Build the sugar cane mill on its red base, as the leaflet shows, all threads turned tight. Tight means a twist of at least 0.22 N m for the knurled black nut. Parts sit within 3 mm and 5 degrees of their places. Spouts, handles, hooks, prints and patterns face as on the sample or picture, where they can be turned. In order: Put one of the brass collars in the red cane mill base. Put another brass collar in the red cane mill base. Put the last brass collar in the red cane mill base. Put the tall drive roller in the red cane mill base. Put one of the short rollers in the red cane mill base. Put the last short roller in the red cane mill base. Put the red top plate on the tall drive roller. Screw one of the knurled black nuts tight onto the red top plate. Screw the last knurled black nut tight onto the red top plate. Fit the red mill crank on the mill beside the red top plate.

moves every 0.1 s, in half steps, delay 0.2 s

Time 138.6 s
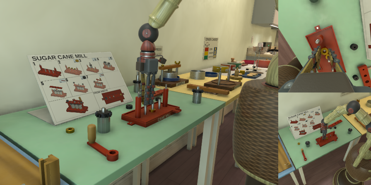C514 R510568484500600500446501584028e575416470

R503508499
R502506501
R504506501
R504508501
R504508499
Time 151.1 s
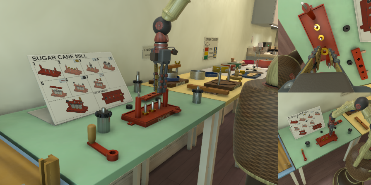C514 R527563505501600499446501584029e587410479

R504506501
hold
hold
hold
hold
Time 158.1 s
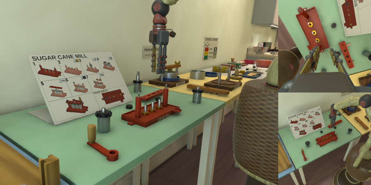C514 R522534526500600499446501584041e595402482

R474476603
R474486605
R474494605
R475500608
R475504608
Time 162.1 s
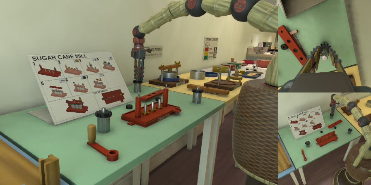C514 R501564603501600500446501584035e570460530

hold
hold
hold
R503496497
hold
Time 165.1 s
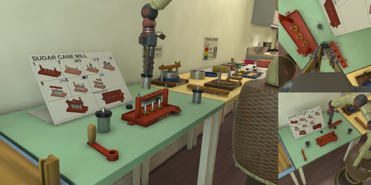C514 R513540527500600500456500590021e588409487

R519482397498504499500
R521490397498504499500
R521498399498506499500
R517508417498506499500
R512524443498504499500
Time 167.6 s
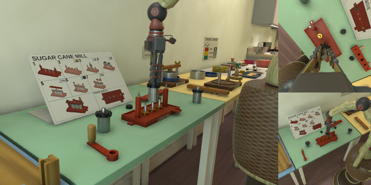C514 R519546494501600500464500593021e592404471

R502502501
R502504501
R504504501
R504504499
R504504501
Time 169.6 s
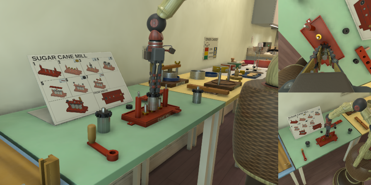C514 R519556495500600500465500594021e586409473

R502492501
hold
hold
hold
R504492499
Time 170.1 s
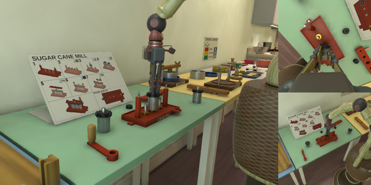C514 R519556495501600500465500594021e586409473

hold
hold
hold
R502496501500500500512
hold
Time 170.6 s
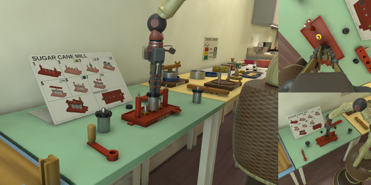C514 R519556495500600500465500594021e586409473

hold
hold
hold
hold
R504496499
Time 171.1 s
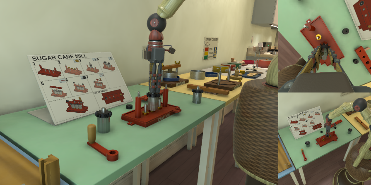C514 R518556495500600500465500594033e586409473

R504490499
R504476499
R504448499
R499426496
R482418477
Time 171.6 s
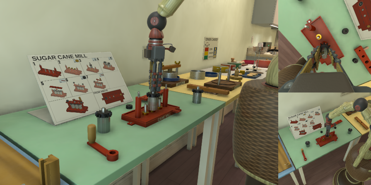C514 R519552495500600500465500594033e589406472

R461426458
R440454438
R429482428
R424502424
R426508425
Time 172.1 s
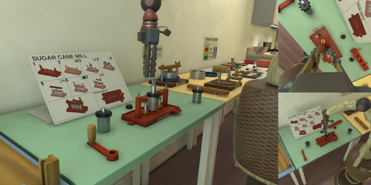C514 R504537481501600501465500594033e588404466

R430516424
R432520425
R430526426
R429530428
R433536429
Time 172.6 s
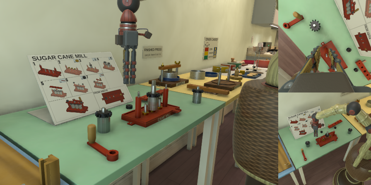C514 R486542463501600501465500594033e573413458

R437538435
R450540448
R464534463
R483522480
R496510494
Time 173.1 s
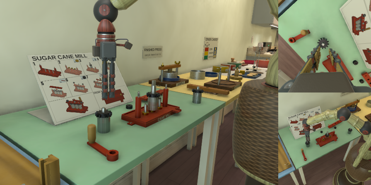C514 R470553447501600501465500594033e560426451

hold
hold
R504498499
hold
hold
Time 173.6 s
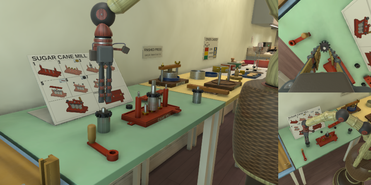C514 R470555446500600500465500594033e559428450

hold
hold
hold
hold
R502502501500500500496
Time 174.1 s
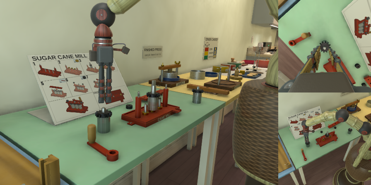C514 R470555446500600500465500594033e559428450

R502510501
R504524501
R504532501
R502534501
R503528499
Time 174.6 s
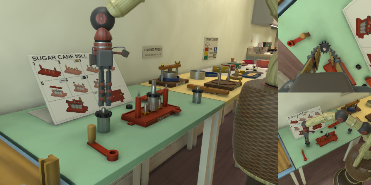C514 R470560447501600500465500594029e557431450

R504518499
R504508499
hold
hold
hold
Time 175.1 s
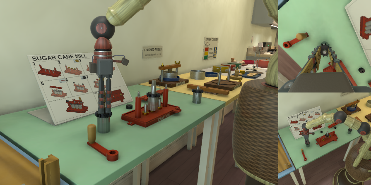C514 R470565447500600500465500594029e555433450

hold
R502496501500500500478
hold
hold
hold
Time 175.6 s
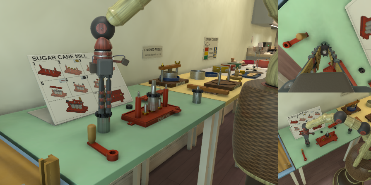C514 R470565447501600500465500594029e555433450

hold
hold
hold
hold
hold
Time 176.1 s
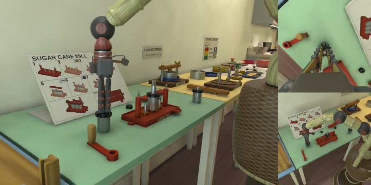C514 R470565447501600500465500594015e555433450

hold
hold
hold
R504490499
R504482499
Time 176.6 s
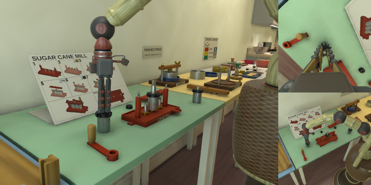C514 R470565447501600500465500594015e555433450

R506460502
R506430506
R514408515
R525396527
R533396540500502500500
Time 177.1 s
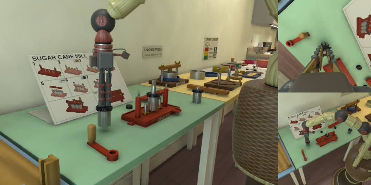C514 R471555448501600500465500594015e560426451

R540404551500504500500
R548418558
R556424561500502500500
R563432563
R568440562500504500500
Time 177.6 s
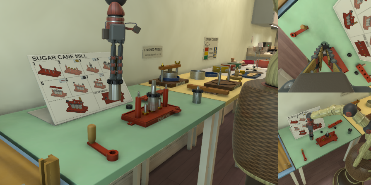C514 R482533461500600500467500594015e575411457

R576452563
R580462564501504498500
R583484561
R579514554501504498500
R563548538
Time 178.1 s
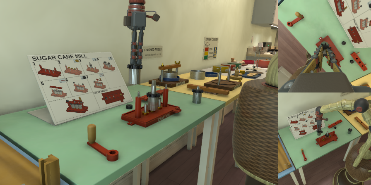C514 R501523478500600500470500595015e592400463

R532574519
R509582505
R502572501
R504546499
R508518501
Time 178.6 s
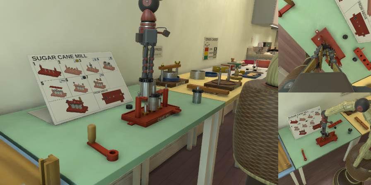C514 R509542483501600500471500596015e588405466

R506500500
hold
hold
hold
R502492501
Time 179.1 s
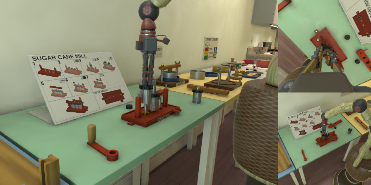C514 R509546483501600500471500596015e586406467

hold
hold
hold
hold
hold
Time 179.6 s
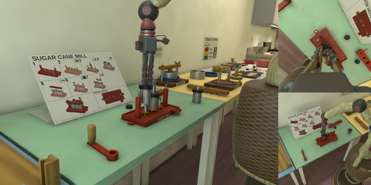C514 R509546483501600500471500596015e586406467

R506492502500502500500
R507494504
R507496504499502502500
R506500502
R506502502
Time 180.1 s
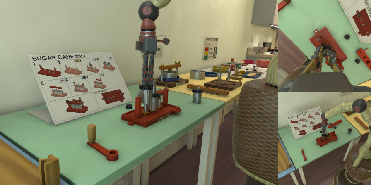C514 R510547483500600500472500596015e587406467

R504504501
R502502501
R503502499
R504502499
R504504499
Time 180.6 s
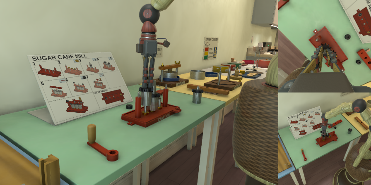C514 R510549484500600500472500596015e585407467

R504502499
R502502501
R502502501
R504504501
R504502499
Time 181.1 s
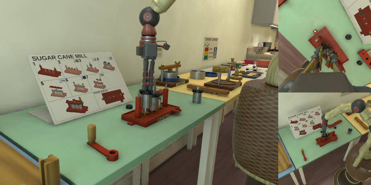C514 R510552483500600500472500596015e584409468

R504502499
R503502499
R502502501
R502502501
R504502501
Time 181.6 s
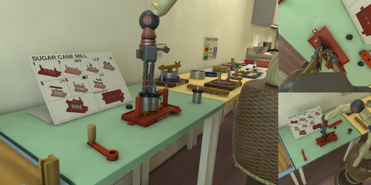C514 R510555483500600500472500596015e582410468

R504502499
R504502499
R504500499
hold
R504496499
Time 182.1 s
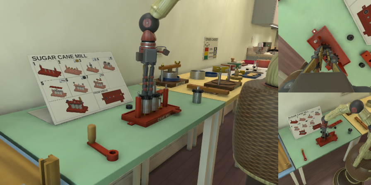C514 R510557483500600500472500596015e581411468

hold
hold
R502492501
hold
hold
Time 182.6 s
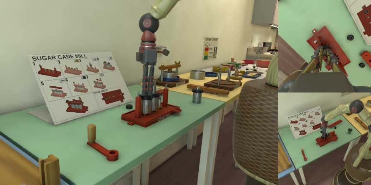C514 R510557483500600500472500596015e581411468

hold
hold
hold
R504492499
hold
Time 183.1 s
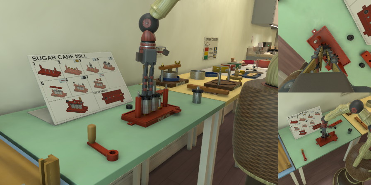C514 R510557483500600500472500596015e581411468

R504496499500500500514
hold
hold
hold
hold
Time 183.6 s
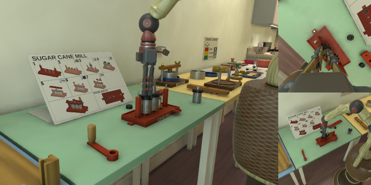C514 R510557483500600500472500596017e581411468

hold
hold
hold
R502496501
R504488501
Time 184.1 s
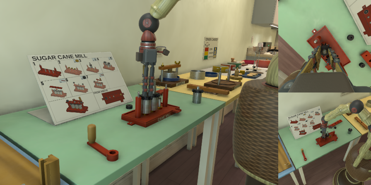C514 R510557483500600500472500596029e581411468

R504476499
R504450499
R504424501
R507402504
R517400512
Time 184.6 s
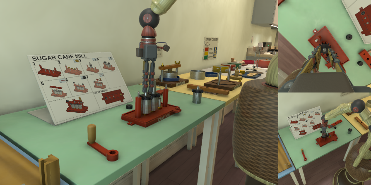C514 R510548483500600500472500596029e586407467

R536410531
R555428550
R569452565
R577472572
R581490573
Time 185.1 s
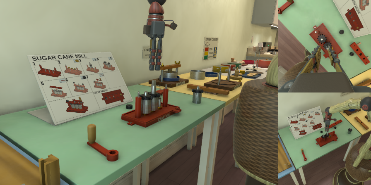C514 R522528495499600499472501596029e602397468

R581500573
R581510573
R581516573
R581520573
R581522573
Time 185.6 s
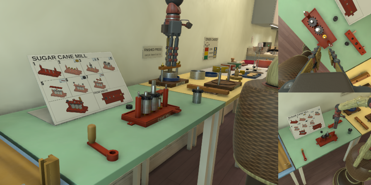C514 R541529512500600499472501596029e613394472

R579526573
R579530573
R579534573
R578536570
R576540569
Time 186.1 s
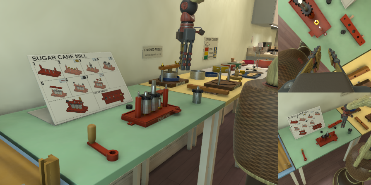C514 R561536530500600499472501596029e618395479

R577542567
R575546567
R568548562
R555546550
R541540535
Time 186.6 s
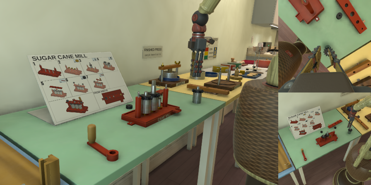C514 R580548548499600499472501596029e619400491

R522526518
R509512505
R503502499
hold
hold
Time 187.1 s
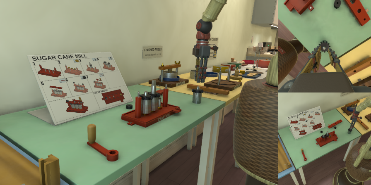C514 R585554553500600499472501596029e619403497

hold
hold
hold
R501498496
hold
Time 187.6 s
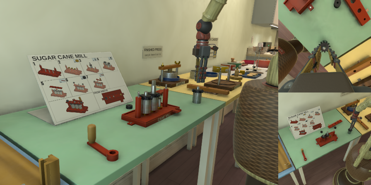C514 R585554553500600499472501596029e619403497

hold
hold
hold
hold
hold
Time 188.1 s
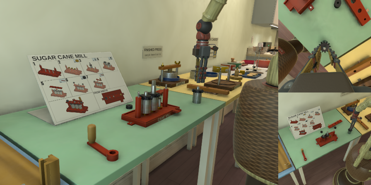C514 R585555552500600499472501596029e619403497

R501504498
R501512498
R501524496
R503532497
R503536499
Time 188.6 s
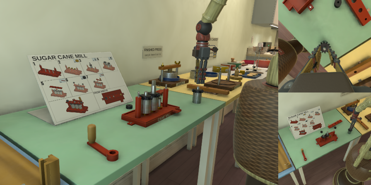C514 R585558552500600499472501596029e618404498

R502530501
R501520498
R501508498
hold
hold
